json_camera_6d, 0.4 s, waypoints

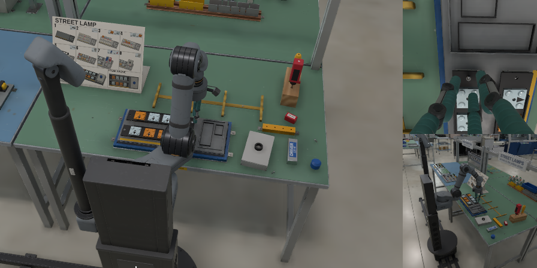R -38 -72 1854, -6 65 76, 58 64 -50, 30. Base. Camera 1453, 3 -65 -76
{"arm": {"position": [-0.038, -0.072, 1.854], "rotation": [0.810, -0.410, 0.420, 0.583, 0.638, -0.502], "gripper": 0.030}, "base": [0.000, 0.000, 0.000]}

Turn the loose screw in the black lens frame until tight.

{"arm": {"position": [-0.038, -0.068, 1.857], "rotation": [0.785, -0.451, 0.425, 0.618, 0.608, -0.498], "gripper": 0.030}, "base": [0.000, 0.000, 0.000]}
